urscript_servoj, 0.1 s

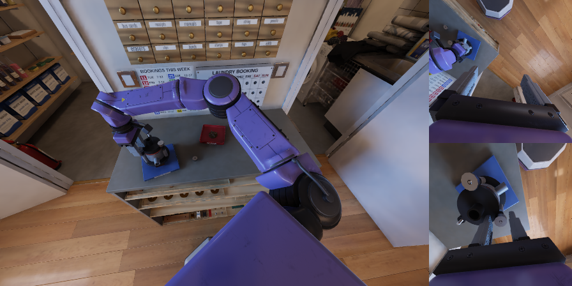R joints 110 11 65 68 88 94 152, 581 -40 160, 0 0 -100, -77 64 0, 38. L joints 152 -1 14 48 43 -133 61, 540 171 484, 0 0 -100, 0 100 0, 94. Torso joints 779. Base. Head -40 50. Camera 109 -49 630, 49 -41 -77, -64 -77 0
servoj([1.9141, 0.1972, 1.1341, 1.1883, 1.5315, 1.6463, 2.6448]) # right
rq_move(153) # right
servoj([2.6571, -0.0244, 0.2445, 0.8304, 0.7576, -2.3177, 1.0562]) # left
rq_move(0) # left
set_torso([0.779])
set_base([0.000, 0.000, 0.0000])
set_head([-0.6967, 0.8802])

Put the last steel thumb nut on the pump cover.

servoj([1.9306, 0.1962, 1.1368, 1.1837, 1.5360, 1.6652, 2.6319]) # right
servoj([2.6579, -0.0243, 0.2445, 0.8316, 0.7572, -2.3170, 1.0558]) # left
set_base([0.000, 0.000, 0.0002])
set_head([-0.6954, 0.8799])
